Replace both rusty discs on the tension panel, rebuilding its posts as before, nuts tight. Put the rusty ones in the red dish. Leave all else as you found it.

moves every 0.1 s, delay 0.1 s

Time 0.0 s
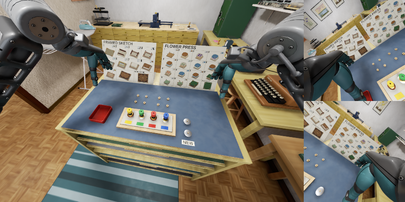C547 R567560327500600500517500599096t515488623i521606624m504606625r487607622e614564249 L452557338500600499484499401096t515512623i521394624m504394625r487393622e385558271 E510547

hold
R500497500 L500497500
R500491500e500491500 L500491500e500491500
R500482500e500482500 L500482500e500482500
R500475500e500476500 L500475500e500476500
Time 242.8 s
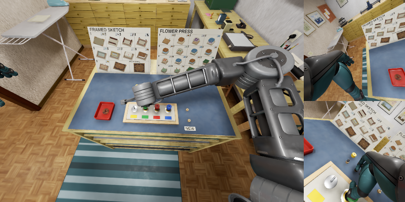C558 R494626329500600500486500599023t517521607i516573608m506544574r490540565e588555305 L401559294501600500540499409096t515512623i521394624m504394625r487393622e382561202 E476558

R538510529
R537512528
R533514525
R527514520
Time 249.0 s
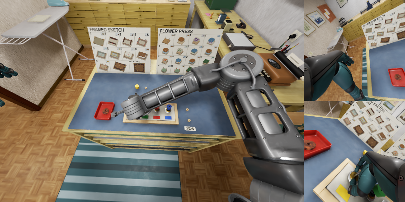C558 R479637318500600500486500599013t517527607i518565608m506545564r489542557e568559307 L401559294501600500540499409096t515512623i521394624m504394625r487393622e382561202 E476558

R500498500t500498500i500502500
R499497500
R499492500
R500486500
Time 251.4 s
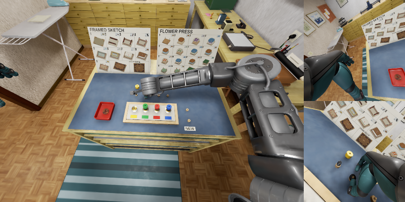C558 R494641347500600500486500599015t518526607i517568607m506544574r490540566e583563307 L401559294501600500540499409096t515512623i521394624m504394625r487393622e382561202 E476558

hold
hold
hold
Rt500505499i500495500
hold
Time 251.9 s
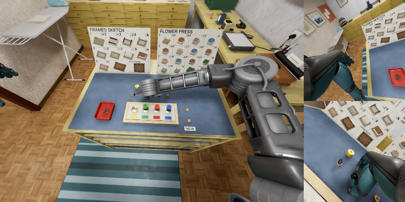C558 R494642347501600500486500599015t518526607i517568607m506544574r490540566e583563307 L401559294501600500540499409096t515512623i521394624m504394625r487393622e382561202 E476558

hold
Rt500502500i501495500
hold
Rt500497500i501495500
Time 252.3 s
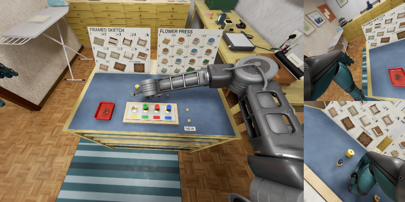C558 R494642347501600500486500599007t518531606i518562608m507544574r490540566e583563307 L401559294501600500540499409096t515512623i521394624m504394625r487393622e382561202 E476558

Rt500499499i500499499
Rt500503498i500498498m500500498r500500498
Rt500504499m500500497r500500497
R500498500t500504499i500497499m500500497
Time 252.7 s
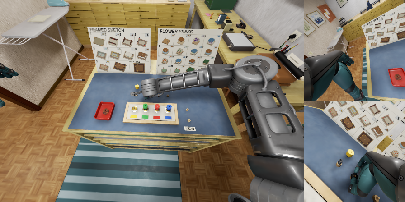C558 R494642347501600500486500599007t518531606i518561607m507544572r490540564e583563307 L401559294501600500540499409096t515512623i521394624m504394625r487393622e382561202 E476558

R500494500i501495498m500500497r500500497
R500489500t500502499m500500497r500500497
R499486499m500500497
R498483497m500500497r500501497
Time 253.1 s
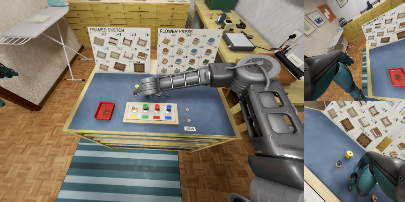C558 R494639347501600500486500599007t518531607i518561608m507544568r490540560e583562307 L401559294501600500540499409096t515512623i521394624m504394625r487393622e382561202 E476558

R496481493
R493481486m500500497
R489483478r500501499
R485485470
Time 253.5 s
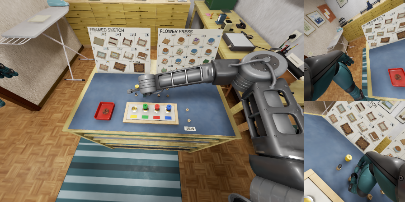C558 R491631342500600500486500599007t518531607i518561608m507544565r490541558e583558307 L401559294501600500540499409096t515512623i521394624m504394625r487393622e382561202 E476558

R482488465
R481490463
R481492464
R483495468
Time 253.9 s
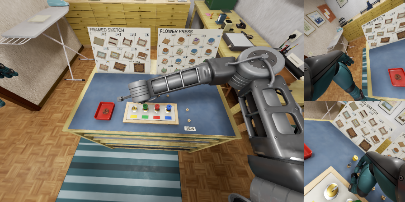C558 R484626327500600500486500599007t518531607i518561608m507544564r490542558e576555307 L401559294501600500540499409096t515512623i521394624m504394625r487393622e382561202 E476558

R486499473
R491502481
R494504489
R498503496
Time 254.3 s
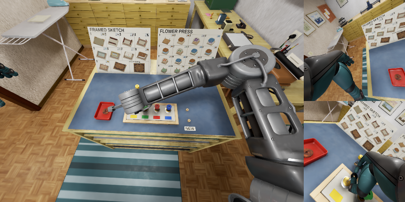C558 R479627319500600500486500599007t518531607i518561608m507544564r490542558e570555307 L401559294501600500540499409096t515512623i521394624m504394625r487393622e382561202 E476558

hold
R500500500
R500500500
hold
R500501500
R500503500
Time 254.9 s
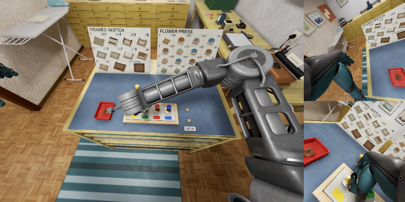C558 R479627318500600500486500599007t518531607i518561608m507544564r490542558e570555307 L401559294501600500540499409096t515512623i521394624m504394625r487393622e382561202 E476558

R500505500
R500506500
R500509500
R500511500
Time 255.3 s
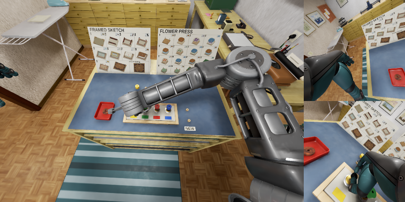C558 R479630318501600500486500599007t518531607i518561608m507544564r490542558e569557307 L401559294501600500540499409096t515512623i521394624m504394625r487393622e382561202 E476558

R500512500
R500512500
R500511500
R500508500
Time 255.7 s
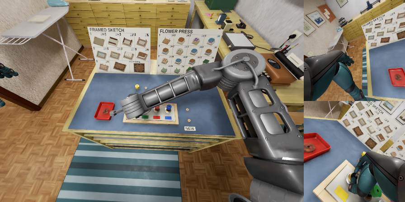C558 R479634318501600500486500599007t518531607i518561608m507544564r490542558e569558307 L401559294501600500540499409096t515512623i521394624m504394625r487393622e382561202 E476558

hold
R500501500t499503498i501496499
hold
hold
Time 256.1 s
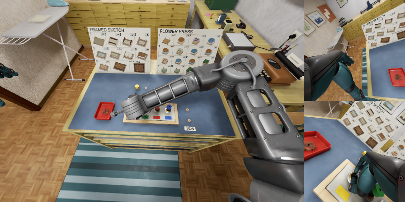C558 R479636318500600500486500599006t518531607i518561608m507544564r490542558e568559307 L401559294501600500540499409096t515512623i521394624m504394625r487393622e382561202 E476558

Rt500501499i500498499
R500499500t501500500i500500499
R500498500t501497500i500502499
R500497501t500496501
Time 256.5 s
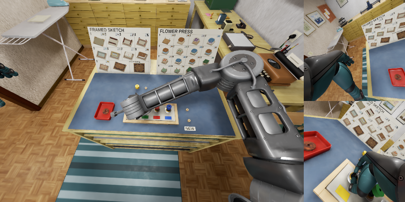C558 R479635318501600500486500599007t518531607i519561608m507544564r490542558e568559308 L401559294501600500540499409096t515512623i521394624m504394625r487393622e382561202 E476558

R500492500t500498500i499503500m500500502r500499502
R500486500m500499505r500499505e502490498
R500480500m500500506r500499506
R500479501m500500506r500499505
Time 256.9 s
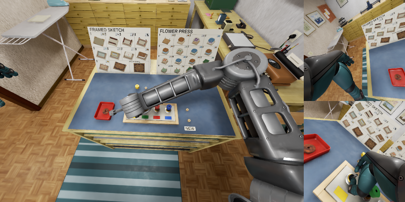C558 R479630318500600500486500599010t518529607i518564608m507543569r490541562e569556307 L401559294501600500540499409096t515512623i521394624m504394625r487393622e382561202 E476558

R500483504m500500505r500500503
R500490510r500500502
R500497520
R500502530
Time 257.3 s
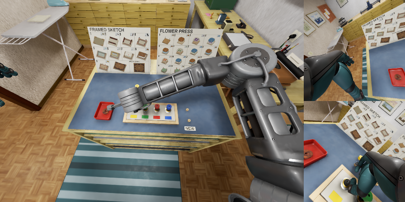C558 R479625322501600500486500599010t518529607i518565608m507543574r490540565e571554306 L401559294501600500540499409096t515512623i521394624m504394625r487393622e382561202 E476558

R500507541
R500510547
R501513545
R501516537
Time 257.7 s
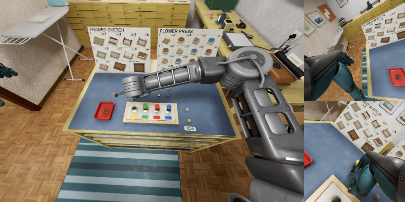C558 R479629340501600500486501599010t518529607i518565608m507543574r490540566e571558307 L401559294500600500540499409096t515512623i521394624m504394625r487393622e382561202 E476558

R500519526
R500520515
R500519506
R500516502
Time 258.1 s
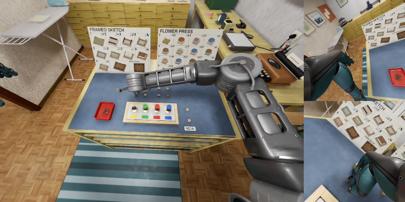C558 R480636348501600500486500599010t518529607i518565608m507543574r490540566e570562308 L401559294500600500540499409096t515512623i521394624m504394625r487393622e382561202 E476558

R500513500
R500510500
hold
hold
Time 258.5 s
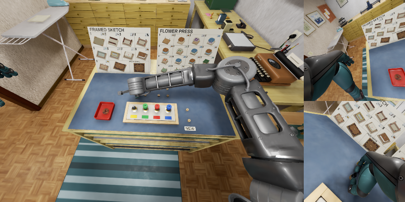C558 R480641348501600500486500599010t518529607i518565608m507543574r490540566e569564308 L401559294501600500540499409096t515512623i521394624m504394625r487393622e382561202 E476558

hold
R500500500
hold
Rt500505500i501495500
hold
Ri500495500
Rt499502500i500495500
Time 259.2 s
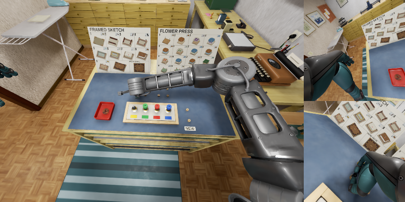C558 R480641348501600500486500599005t518532607i518561608m507543574r490540566e569565308 L401559294501600500540499409096t515512623i521394624m504394625r487393622e382561202 E476558

Ri500495500
Rt500502500i501495500
Rt500500499i500499499
Rt501502497i501498497m500500497r500500497
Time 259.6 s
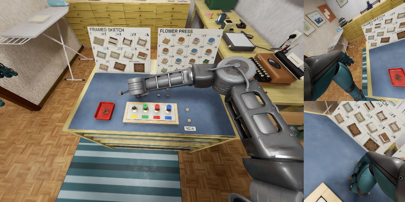C558 R480641348501600500486500599002t517533607i518557609m507543574r490540566e569565308 L401559294501600500540499409096t515512623i521394624m504394625r487393622e382561202 E476558

R500499500
R500496500t501505498i501496498m500500497r500500497
R500492501t500503499i500496499m500500497r500500497
R500489501m500500497
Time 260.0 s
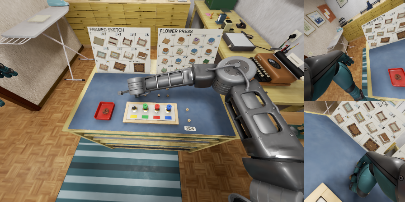C558 R480640348501600500486500599001t518534605i519557607m507543571r490540563e569564308 L401559294501600500540499409096t515512623i521394624m504394625r487393622e382561202 E476558

R500485498m500500497r500500497
R500481493i501496498m500500497r500501497
R500479485
R500480475t500503499m500501498
